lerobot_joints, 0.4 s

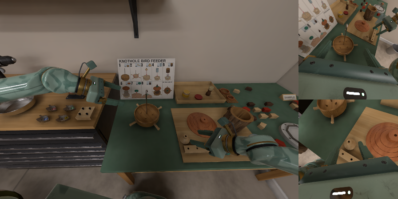R joints 68 71 -91 134 56 -39 -146, 398 -166 103, 42 57 -71, 80 -60 0, 61. L joints 103 81 -100 128 -83 38 -32, 450 207 261, 43 -71 -56, -86 -51 -2, 100. Torso joints 334. Base. Camera 148 15 554, 71 13 -70, 18 -98 0
{"right_j1.pos": 67.7, "right_j2.pos": 71.1, "right_j3.pos": -91.0, "right_j4.pos": 134.3, "right_j5.pos": 55.5, "right_j6.pos": -39.0, "right_j7.pos": -146.0, "right_grip.pos": 55, "left_j1.pos": 103.1, "left_j2.pos": 80.5, "left_j3.pos": -99.8, "left_j4.pos": 127.9, "left_j5.pos": -83.5, "left_j6.pos": 37.6, "left_j7.pos": -32.4, "left_grip.pos": 90, "t1.pos": 334.4, "forward.pos": 0.0, "left.pos": 0.0, "turn_left.pos": 0.0}

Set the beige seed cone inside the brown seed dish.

{"right_j1.pos": 63.1, "right_j2.pos": 63.5, "right_j3.pos": -90.8, "right_j4.pos": 127.5, "right_j5.pos": 48.5, "right_j6.pos": -38.2, "right_j7.pos": -142.7, "right_grip.pos": 41, "left_j1.pos": 103.2, "left_j2.pos": 80.6, "left_j3.pos": -99.8, "left_j4.pos": 127.9, "left_j5.pos": -83.6, "left_j6.pos": 37.7, "left_j7.pos": -32.3, "left_grip.pos": 90, "t1.pos": 334.4, "forward.pos": 0.2, "left.pos": 0.0, "turn_left.pos": 0.0}
